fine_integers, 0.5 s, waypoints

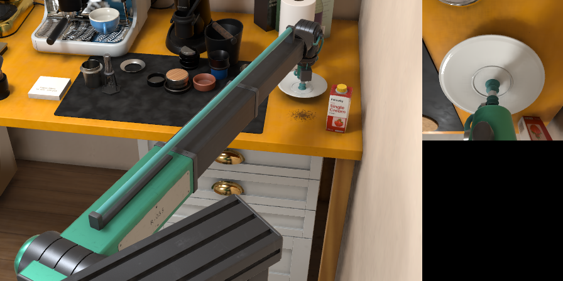R 480 -933 13, 0 0 -100, -53 -85 0, 0. Camera -648 190 1043, 65 -45 -61, -58 -82 -1
47968,-93254,1282,-30197,8607,-18,0

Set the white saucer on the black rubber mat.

51215,-87211,8154,-30203,8608,-27,0
